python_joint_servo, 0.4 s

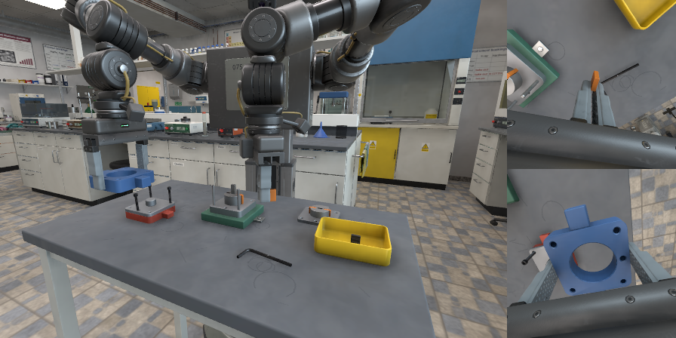R joints 111 16 -122 91 -64 19 -96, 568 -169 130, 0 0 -100, 98 -17 0, 92. L joints 105 15 -113 99 -69 10 111, 520 121 102, 1 0 -100, 89 45 1, 5. Torso joints 757. Camera 987 234 267, -94 -27 -23, -27 96 0
right.servo_j([1.935, 0.286, -2.133, 1.589, -1.111, 0.339, -1.684])
right.gripper.move(0.092)
left.servo_j([1.824, 0.258, -1.977, 1.734, -1.197, 0.180, 1.934])
left.gripper.move(0.005)
torso.move(0.757)

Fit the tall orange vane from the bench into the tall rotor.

right.servo_j([1.942, 0.287, -2.130, 1.595, -1.115, 0.341, -1.680])
right.gripper.move(0.082)
left.servo_j([1.845, 0.048, -1.885, 1.893, -1.203, 0.160, 1.875])
left.gripper.move(0.000)
